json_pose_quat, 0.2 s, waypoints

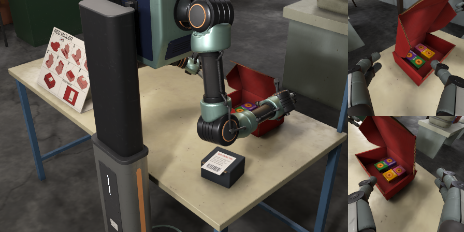R 506 -168 178, 66 59 -47, 73 -66 19, 120, tips 0 -69 145, 12 68 146, -12 68 147. L 501 150 169, 67 -58 -46, -68 -73 -7, 102, tips 0 60 146, 12 -59 147, -12 -59 147. Base. Camera -762 -1068 1048, 55 65 -52, 76 -65 -3
{"right": {"position": [0.506, -0.168, 0.178], "rotation": [0.132, -0.762, -0.390, -0.500], "gripper": 0.120, "thumb": [0.000, -0.069, 0.145], "index": [0.012, 0.068, 0.146], "middle": [-0.012, 0.068, 0.147]}, "left": {"position": [0.501, 0.150, 0.169], "rotation": [0.163, 0.788, -0.326, 0.495], "gripper": 0.102, "thumb": [0.000, 0.060, 0.146], "index": [0.012, -0.059, 0.147], "middle": [-0.012, -0.059, 0.147]}, "base": [0.000, 0.000, 0.000]}

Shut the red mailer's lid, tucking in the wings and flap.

{"right": {"position": [0.513, -0.182, 0.184], "rotation": [0.075, -0.649, -0.570, -0.499]}, "left": {"position": [0.507, 0.162, 0.169], "rotation": [0.129, 0.714, -0.473, 0.499], "index": [0.012, -0.059, 0.146]}}
